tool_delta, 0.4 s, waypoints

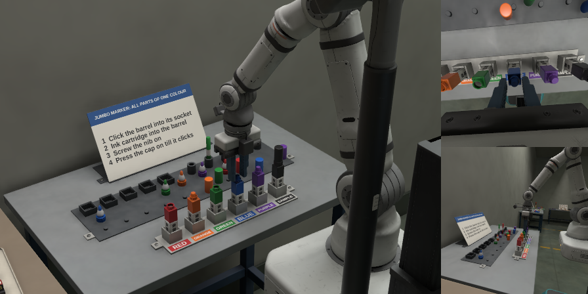R 36 922 1482, 0 100 0, 81 0 59, 26. Base. Camera 1036, 0 49 87, 100 1 0

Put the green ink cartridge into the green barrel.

R503501482
